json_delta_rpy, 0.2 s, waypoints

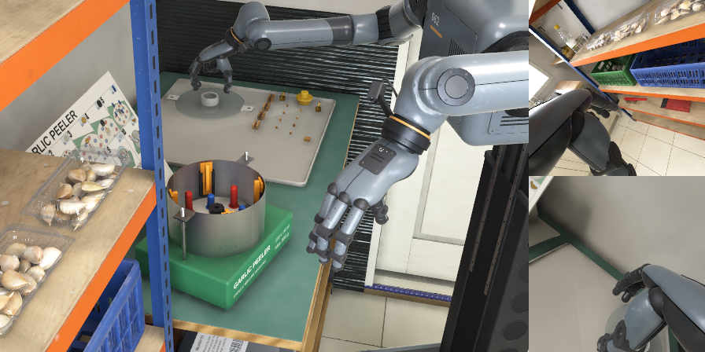R 511 -550 138, 2 0 -100, 92 -39 2, 65, tips 17 6 124, 27 87 125, 6 87 124, -13 40 66. L 427 431 384, 0 -1 -100, -87 -50 1, 96, tips 17 13 122, 29 -106 123, 6 -107 125, -18 -107 121. Base. Camera 690 1153 958, -16 -83 -54, -98 17 3

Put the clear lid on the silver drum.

{"right": {"position": {"x": -2.7, "y": -59.2, "z": -19.1}, "rotation": {"roll": -0.1, "pitch": 0.5, "yaw": -11.5}, "grip": 0.68, "thumb": {"thumb_x": 0.1, "thumb_y": -0.1, "thumb_z": 0.0}, "index": {"index_x": -0.4, "index_y": 0.2, "index_z": 0.0}, "ring": {"ring_x": -0.3, "ring_y": -0.1, "ring_z": -0.3}}, "left": {"position": {"x": 0.2, "y": 0.1, "z": -0.2}, "rotation": {"roll": 0.0, "pitch": 0.1, "yaw": -0.1}}}
